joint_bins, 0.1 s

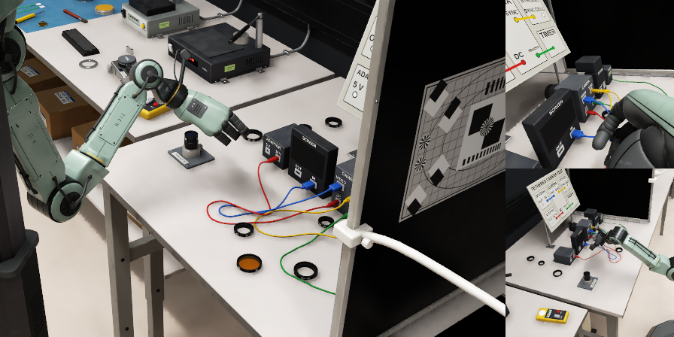R joints 30 11 120 -42 -91 96, 490 -400 157, 55 -42 -72, -60 -80 0, 27, tips 22 24 129, 22 88 131, 8 52 90, -13 49 80. Torso joints 715. Base. Camera -1091 -648 1098, 83 10 -55, 15 -99 5

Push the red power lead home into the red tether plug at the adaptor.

128 127 138 131 123 120 59 128 128 128 128 128 128 128 128 128 128 128 128 128 128 128 128
